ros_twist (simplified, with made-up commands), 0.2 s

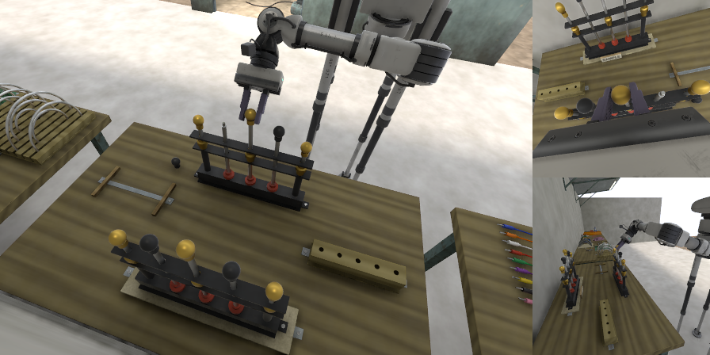R 750 -290 1135, 72 1 -69, 1 -100 0, 29. Base. Camera 1246 -110 1556, -61 -15 -78, -31 95 5

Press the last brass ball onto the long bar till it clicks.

twist: {linear: {x: 0.004, y: -0.004, z: -0.013}, angular: {x: 0.00, y: 0.00, z: 0.00}}
gripper: {position: 0.000}
cmd_vel: {linear: {x: 0.000, y: 0.000}, angular: {z: 0.00}}
